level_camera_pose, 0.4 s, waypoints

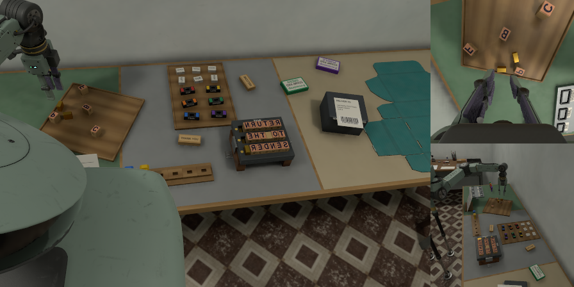R -419 774 756, 0 100 0, -3 0 -100, 31. Base. Camera 865, 6 80 60, 100 -7 0
R395693439500600500497500400031 B500500500

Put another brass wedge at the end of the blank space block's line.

R396706439500600500495500400031
